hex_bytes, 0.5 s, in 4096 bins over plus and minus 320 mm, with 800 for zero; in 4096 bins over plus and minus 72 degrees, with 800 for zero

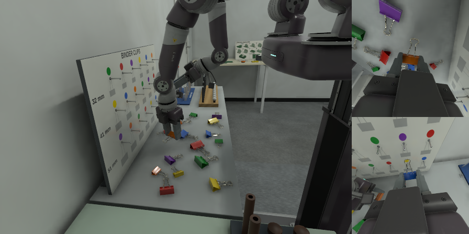R -11 206 859, -81 54 22, 19 -11 98, 32. L -30 365 693, 8 98 17, -76 -5 65, 41. Base. Camera 425, -2 39 92, 100 5 0

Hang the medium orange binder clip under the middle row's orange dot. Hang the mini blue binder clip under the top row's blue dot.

9E17EE86C856A80886C5C81785F6DB643A86A4BAD8800800800
